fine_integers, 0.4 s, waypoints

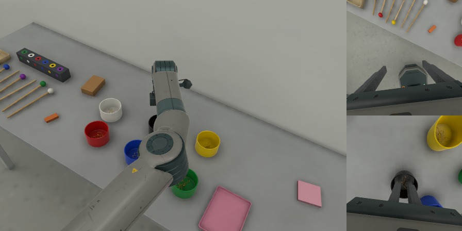R 721 -555 839, 0 0 -100, -100 -6 0, 20. L 644 79 1038, 0 0 -100, 0 -100 0, 128. Camera 54 -502 1630, 67 -10 -74, -7 -100 7
72071,-55518,83876,-22825,21513,-17,1977,64393,7935,103773,-31392,1,44,12800

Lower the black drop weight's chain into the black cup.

70274,-54581,94501,-22828,21517,-30,1977,64360,7958,103790,-31405,-1,21,12800
